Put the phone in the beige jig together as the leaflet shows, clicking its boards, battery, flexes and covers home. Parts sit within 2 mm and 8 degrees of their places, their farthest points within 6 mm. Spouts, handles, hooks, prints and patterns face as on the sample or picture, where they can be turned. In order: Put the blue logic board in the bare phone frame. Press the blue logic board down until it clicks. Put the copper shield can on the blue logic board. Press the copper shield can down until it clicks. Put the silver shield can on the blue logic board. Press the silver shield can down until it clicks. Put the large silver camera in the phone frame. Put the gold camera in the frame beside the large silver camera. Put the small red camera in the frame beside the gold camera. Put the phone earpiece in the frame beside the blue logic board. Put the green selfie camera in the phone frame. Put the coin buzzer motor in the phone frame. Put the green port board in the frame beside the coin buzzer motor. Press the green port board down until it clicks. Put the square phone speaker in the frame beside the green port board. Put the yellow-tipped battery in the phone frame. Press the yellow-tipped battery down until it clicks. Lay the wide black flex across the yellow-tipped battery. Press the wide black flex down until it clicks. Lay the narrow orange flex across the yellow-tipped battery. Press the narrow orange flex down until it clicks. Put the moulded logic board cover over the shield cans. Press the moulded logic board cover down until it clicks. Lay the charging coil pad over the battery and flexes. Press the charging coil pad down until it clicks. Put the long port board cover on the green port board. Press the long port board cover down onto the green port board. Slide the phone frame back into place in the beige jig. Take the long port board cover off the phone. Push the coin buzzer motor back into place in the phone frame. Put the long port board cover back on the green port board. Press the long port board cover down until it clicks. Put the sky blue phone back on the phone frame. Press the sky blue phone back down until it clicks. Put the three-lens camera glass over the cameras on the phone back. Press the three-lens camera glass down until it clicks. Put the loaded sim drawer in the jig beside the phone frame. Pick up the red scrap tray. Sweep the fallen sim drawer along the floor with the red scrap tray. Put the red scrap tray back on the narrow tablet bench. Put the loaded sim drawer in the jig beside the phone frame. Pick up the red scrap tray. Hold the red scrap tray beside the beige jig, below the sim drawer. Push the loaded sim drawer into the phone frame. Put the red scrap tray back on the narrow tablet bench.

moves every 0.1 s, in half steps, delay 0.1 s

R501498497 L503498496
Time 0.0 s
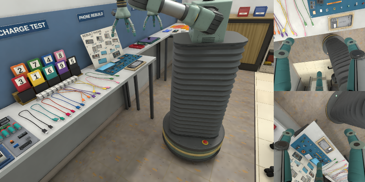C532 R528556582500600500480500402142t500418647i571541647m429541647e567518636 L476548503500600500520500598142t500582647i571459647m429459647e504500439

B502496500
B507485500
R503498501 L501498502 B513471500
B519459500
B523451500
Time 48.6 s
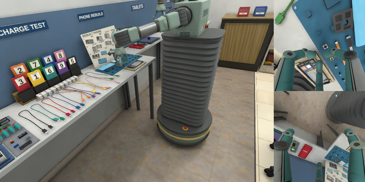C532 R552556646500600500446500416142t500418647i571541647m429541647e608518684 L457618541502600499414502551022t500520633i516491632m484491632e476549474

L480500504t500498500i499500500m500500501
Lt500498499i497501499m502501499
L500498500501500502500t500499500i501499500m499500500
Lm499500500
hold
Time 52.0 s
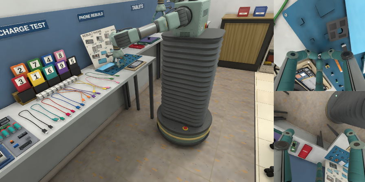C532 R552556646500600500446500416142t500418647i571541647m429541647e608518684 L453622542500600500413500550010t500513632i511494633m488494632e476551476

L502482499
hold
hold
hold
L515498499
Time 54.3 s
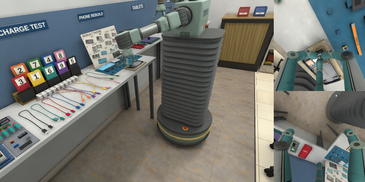C532 R552556646500600500446500416142t500418647i571541647m429541647e608518684 L472621540500600500416500554010t500513632i511494633m488494632e478551470

L500504500500502500500
Lt500499500i496502497
hold
hold
Li498501499m502501499
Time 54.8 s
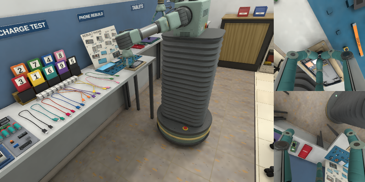C532 R552556646500600500446500416142t500418647i571541647m429541647e608518684 L472622540500600500416500555010t500514632i511494632m488494632e478552471

Lt500500499i500500501m500500501
Lt500502500i501499500m499499500
Lt500503500i503498500m497499500
hold
Li502499500m498499500
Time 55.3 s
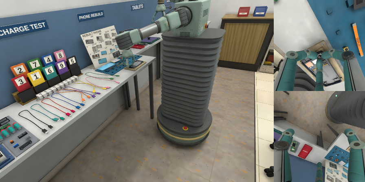C532 R552556646500600500446500416142t500418647i571541647m429541647e608518684 L472622540500600500416500555014t500516632i512493632m487493633e478552471

L504492498
L504484498
L502476499i501500500
L502470499
L502474499i501499500
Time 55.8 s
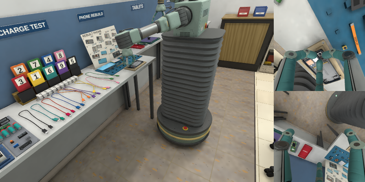C532 R552556646500600500446500416142t500418647i571541647m429541647e608518684 L472620540500600500416500555016t500516632i514492632m486492633e478551470

hold
hold
hold
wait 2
L494496510
L484496520
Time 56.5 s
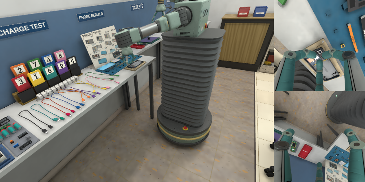C532 R552556646500600500446500416142t500418647i571541647m429541647e608518684 L472617540500600500416500555017t500517632i515492632m486492633e478550470

L471496534
L463498541
L461500546
L461504544
L467504536
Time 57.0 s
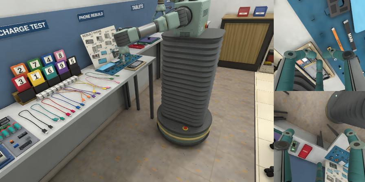C532 R552556646500600500446500416142t500418647i571541647m429541647e608518684 L465617547500600500416500555017t500517632i515491632m486492633e475550478

L478504526
L489500513
hold
hold
hold
L502498499
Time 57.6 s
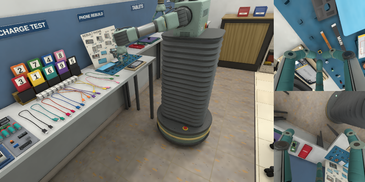C532 R553556646500600500446500416142t500418647i571541647m429541647e608518684 L460618553500600500416500555017t500517632i515492632m486492633e474551485

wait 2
L502510499500498500500
L502520499
L502524499
L500520500
hold
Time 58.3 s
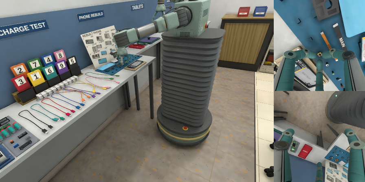C532 R552556646500600500446500416142t500418647i571541647m429541647e608518684 L460622553500600500416500554017t500517632i515492632m486492633e474552485

L502504499
hold
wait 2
Lt500495500i496502500m505502500
hold
Lt500495500i496502500
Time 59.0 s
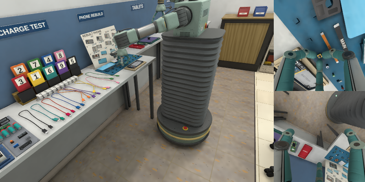C532 R552556646500600500446500416142t500418647i571541647m429541647e608518684 L460623553500600500416500554016t500516632i514492632m486493633e474553485

Lt500496500i496503500m505503500
Lt500496500i496503500m504503500
Lt500500499i498501498m502501498
Lt500498497i496502496m504502495
hold
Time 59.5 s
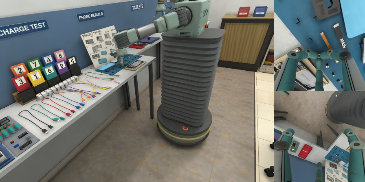C532 R553556646500600500446500416142t500418647i571541647m429541647e608518684 L460623553500600500416500554007t500511634i511494634m490494634e474553485

Lm504502497
Lt500498499
hold
hold
L502494499
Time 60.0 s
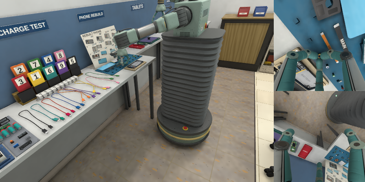C532 R552556646500600500446500416142t500418647i571541647m429541647e608518684 L460623553500600500416500554008t500512632i511494633m490494633e474553485

L502492499
L502486499
L502480499
L502476499
L502476499
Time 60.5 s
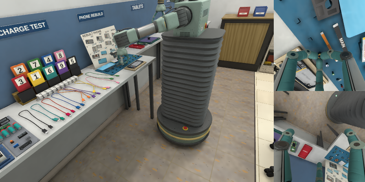C532 R552556646500600500446500416142t500418647i571541647m429541647e608518684 L460622553500600500416500554008t500512632i511494633m490494633e474552485

L501482497
hold
hold
hold
L512498493
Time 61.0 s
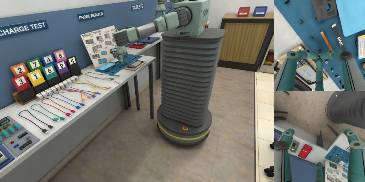C532 R552556646500600500446500416142t500418647i571541647m429541647e608518684 L460618553500600500416500554008t500512632i511494633m490494633e474551485

L524498485
L537498473
L545498466
L551500463
L550502466
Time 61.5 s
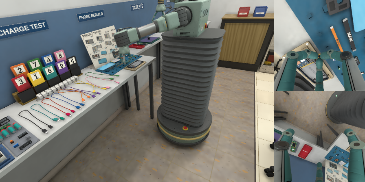C532 R552556646500600500446500416142t500418647i571541647m429541647e608518684 L467619548500600500416500554008t500512632i511494633m490494633e475551480

L541504471
L531504478
L518500488
hold
hold
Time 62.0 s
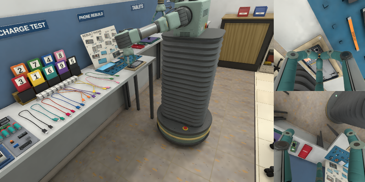C532 R552556646500600500446500416142t500418647i571541647m429541647e608518684 L474620543500600500416500554008t500512632i511494633m490494633e477552474

L502498499
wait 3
L502504499
L502510499
L502512499
L502510499
hold
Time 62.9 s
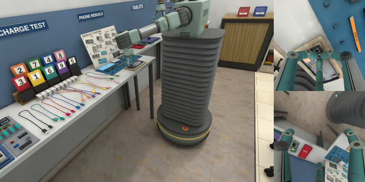C532 R552556646500600500446500416142t500418647i571541647m429541647e608518684 L474621543500600500416500554008t500512632i511494633m490494633e477553474

hold
hold
Lt500499499i498501499m502501499
Lt500500499i499500500m501500500
Lt500502500i501499500m499499500
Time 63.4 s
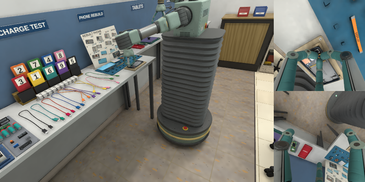C532 R552556646500600500446500416142t500418647i571541647m429541647e608518684 L474622543500600500416500554008t500512632i511494633m490494633e477553474

Lt500503500i503498500m497498500
hold
Lt500502501i502499500
Lt500502501
Lm499500500
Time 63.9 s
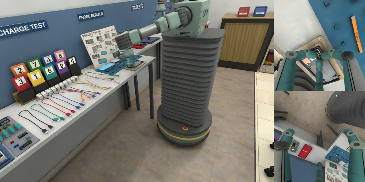C532 R552556646500600500446500416142t500418647i571541647m429541647e608518684 L474622543500600500416500554014t500514632i514492633m487493633e477553474

L502494499
L502486499
L502476499
L502470499
L502474499
L502484499
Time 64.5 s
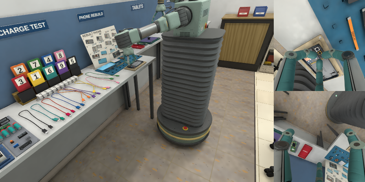C532 R552556646500600500446500416142t500418647i571541647m429541647e608518684 L474618543500600500416500554015t500516633i514492633m486493633e477551473

L502492499500502500500
hold
L502498499
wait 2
L505496513
L508494532
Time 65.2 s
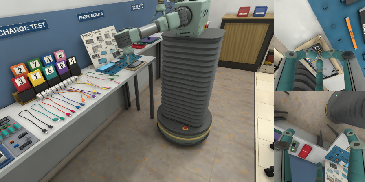C532 R552556646500600500446500416142t500418647i571541647m429541647e608518684 L474617543500600500416500555015t500516633i514492633m486493633e477550473

L514492554e483500557
L518492570
L524490585500502500500
L526490597
L527494604
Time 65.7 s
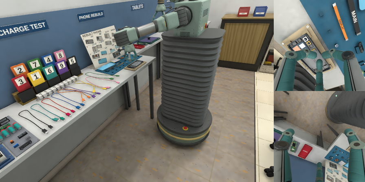C532 R552556646500600500446500416142t500418647i571541647m429541647e608518684 L476616554500600500416500555015t500516633i514492633m486493633e473551486

L528498605500502500500
L528504605
L526506602501502502500
L525508591503502501500
L520508578
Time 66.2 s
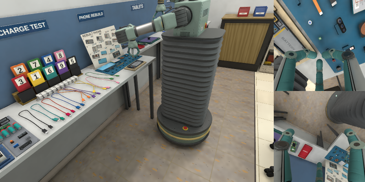C532 R553556646500600500446500416142t500418647i571541647m429541647e608518684 L482616578500600499417501556015t500516633i514492633m486493633e473553512

L516506558
L511504542
L507500521
hold
hold
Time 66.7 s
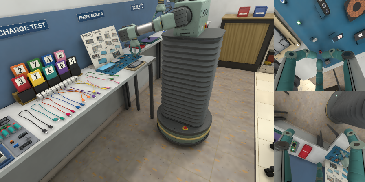C532 R553556646500600500446500416142t500418647i571541647m429541647e608518684 L486618594500600500418500557015t500516633i514492633m486493633e475554525

hold
hold
L501498497
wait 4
L500498496
hold
hold
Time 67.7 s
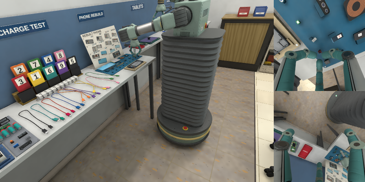C532 R553556646500600500446500416142t500418647i571541647m429541647e608518684 L486618595500600500418500557015t500516633i514492633m486493633e475555525

hold
L501508497500498500500
L500520496500496500500
L500526496500494500500
L501520497500494500500
L502512499
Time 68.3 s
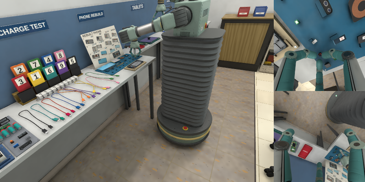C532 R553556646500600500446500416142t500418647i571541647m429541647e608518684 L486622594500600500416500555015t500516633i514492633m486493633e476557524

hold
hold
hold
Lt500496500i496502500m504502500
Lt500495500i496503500m505502500
Lt500495500i496503500m505502500
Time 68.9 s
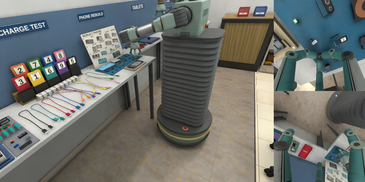C532 R553556646500600500446500416142t500418647i571541647m429541647e608518684 L486623594500600500416500554014t500515633i513492633m487493633e476558525

Lt500495500i496503500m505503500
Lt500495500i495502500m505503500
Lt500499499i498501499m502501499
Lt500498497i495503496m504503496
Li495503495m505503495
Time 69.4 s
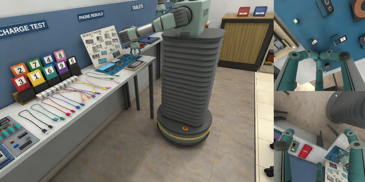C532 R553556646500600500446500416142t500418647i571541647m429541647e608518684 L486623594500600500416500554005t500510634i510495634m491495634e476558525

hold
Li496502496m505502496
Li496501497m504501497
hold
Li496502497
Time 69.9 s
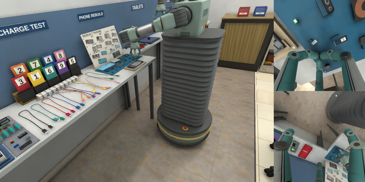C532 R553556646500600500446500416142t500418647i571541647m429541647e608518684 L486623594500600500416500554005t500511633i510495633m491495633e476558525

hold
Lt500498499
L501494497
L501492497
L499486498
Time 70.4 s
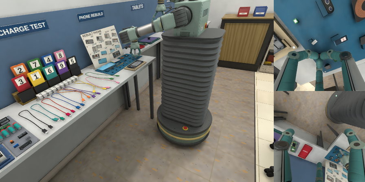C532 R553556646500600500446500416142t500418647i571541647m429541647e608518684 L486623594500600500416500554005t500511633i510495633m491495633e476558525

L501480497
L501476497
L501476497
L501482497
hold
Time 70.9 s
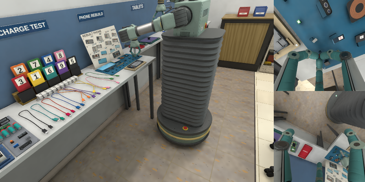C532 R553556646500600500446500416142t500418647i571541647m429541647e608518684 L486619594500600500416500554005t500511633i510495633m491495633e476555525

L501496497
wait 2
L497496481
L492494461
L486492433
L484490413
